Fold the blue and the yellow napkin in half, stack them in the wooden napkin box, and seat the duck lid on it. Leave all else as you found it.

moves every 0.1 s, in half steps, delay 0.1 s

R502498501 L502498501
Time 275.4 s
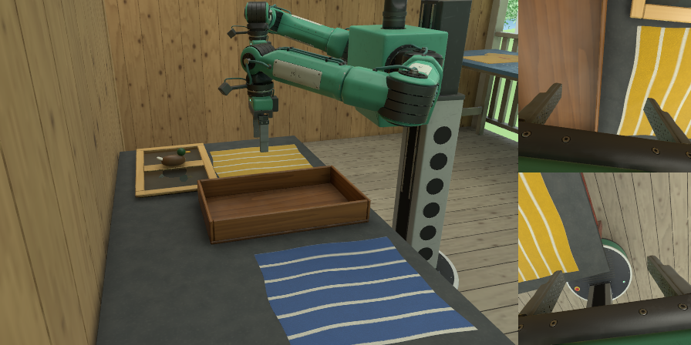C523 R498575649500600500484500599110e512531740 L499594526500600500485500599110e575553475

B500503500
B499510502
B499520503
B498530505
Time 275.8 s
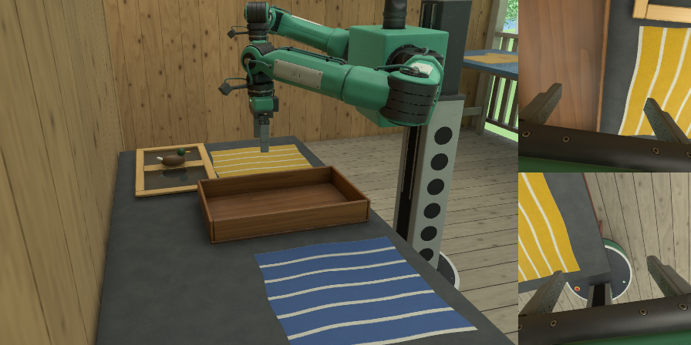C523 R498575647500600500484500599110e512531738 L500594524500600500484500599110e576553473

B498540506
B497548508
R504498497 B497555509
B496561510
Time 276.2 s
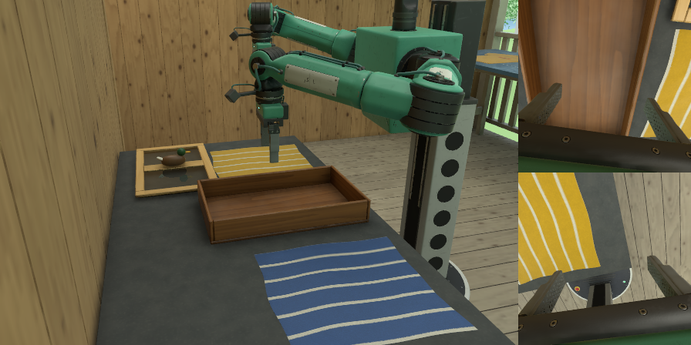C523 R502575627500600500482500598110e514531721 L506594504500600500482500598110e582553457

B496566511
B495569511
B495571512
B495572512
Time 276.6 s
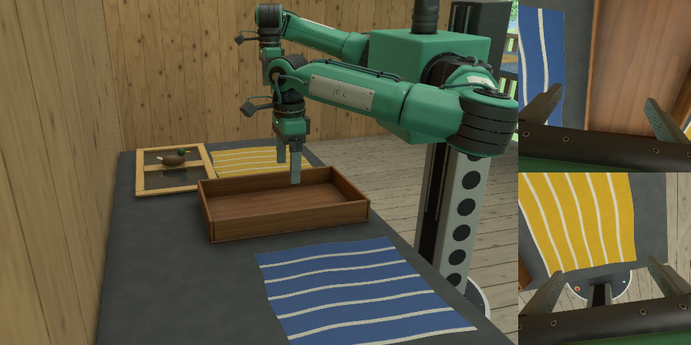C523 R508575595500600500479500598110e517531691 L516594473500600500479500598110e593553430

B496570512
B496568511
B496563510
B496557509
